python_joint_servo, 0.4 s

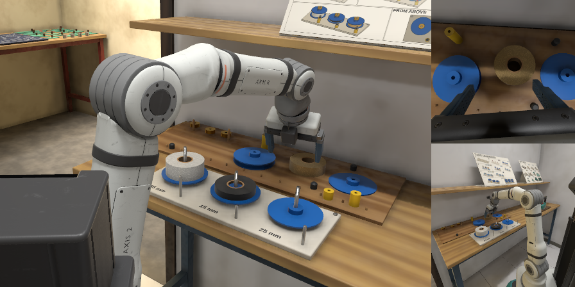R joints 49 7 94 12 53 -25, 453 -398 63, 41 -23 -88, -49 -87 -1, 103. Torso joints 121. Base. Camera -397 -123 438, 92 -9 -38, -9 -100 3
arm.servo_j([0.856, 0.131, 1.635, 0.205, 0.924, -0.428])
arm.gripper.move(0.103)
torso.move(0.121)
base.move(0.000, 0.000, 0.000)

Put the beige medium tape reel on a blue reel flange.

arm.servo_j([0.864, 0.243, 1.511, 0.191, 0.895, -0.386])
